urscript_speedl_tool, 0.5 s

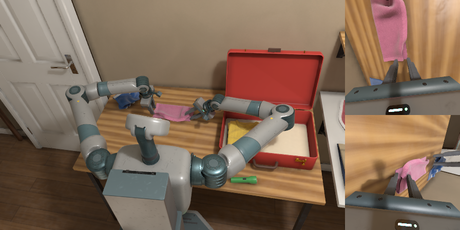R -42 1259 1202, -62 69 36, -60 -72 35, 31. L -258 1225 1241, 5 97 23, -22 23 -95, 31. Base. Camera 2050, -8 72 69, 99 11 0

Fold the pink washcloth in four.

speedl(in_tool([0.001, 0.008, 0.010, 0.00, 0.00, 0.00]), a=5) # right
rq_move(193) # right
speedl(in_tool([0.002, -0.021, 0.045, -0.28, 0.00, 0.00]), a=5) # left
rq_move(192) # left
set_base([0.000, 0.000, 0.000])
